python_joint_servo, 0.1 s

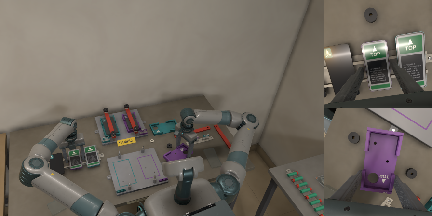R joints 97 52 -79 127 104 -101 -29, 464 -243 52, -1 0 -100, 96 27 -1, 82. L joints 118 44 -122 90 110 -79 34, 650 331 27, 0 0 -100, -9 -100 0, 77. Torso joints 508. Base. Camera -544 415 1379, 68 -34 -65, -41 -91 5
right.servo_j([1.692, 0.903, -1.377, 2.222, 1.810, -1.757, -0.501])
right.gripper.move(0.082)
left.servo_j([2.056, 0.769, -2.123, 1.577, 1.916, -1.374, 0.586])
left.gripper.move(0.077)
torso.move(0.508)
base.move(0.000, 0.000, 0.000)

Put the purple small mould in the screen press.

right.servo_j([1.710, 0.735, -1.351, 2.162, 1.833, -1.769, -0.712])
right.gripper.move(0.072)
left.servo_j([2.055, 0.769, -2.123, 1.578, 1.915, -1.373, 0.586])
